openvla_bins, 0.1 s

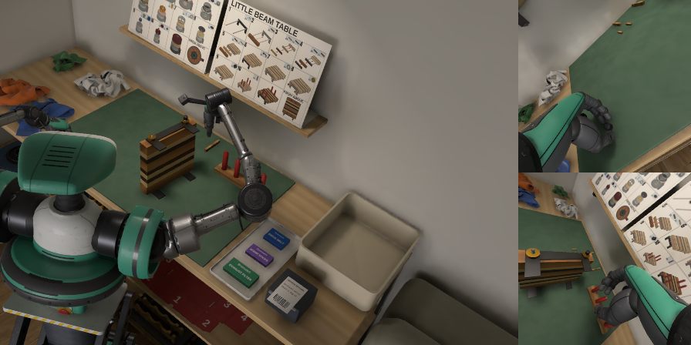R -164 -143 1723, -14 73 67, -5 -68 73, 26, tips 15 26 125, 24 68 126, 7 68 125, -10 41 66, -21 39 60. L -763 -111 2038, -13 73 68, -65 45 -61, 19, tips 15 -30 124, 24 -65 126, 6 -63 125, -10 -40 66, -21 -39 60. Base. Camera 2232, 14 -73 -67

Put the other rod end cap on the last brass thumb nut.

128 128 128 128 128 128 70 128 128 128 128 128 128 128 128 128 128 128 128 128 128 128 128 128 128 128 128 128 30 128 127 128 128 129 128 128 129 128 128 128 128 128 128 128 128 128 128
